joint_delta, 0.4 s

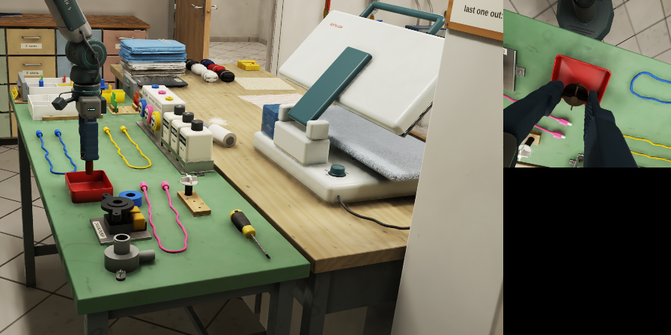R joints -16 26 127 0 27 20, 438 119 105, 0 0 -100, 7 100 0, 40. Torso joints 246. Base. Camera 75 -1369 640, 46 82 -35, 88 -46 8

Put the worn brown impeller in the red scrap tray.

R501539501499461500490 B500500500
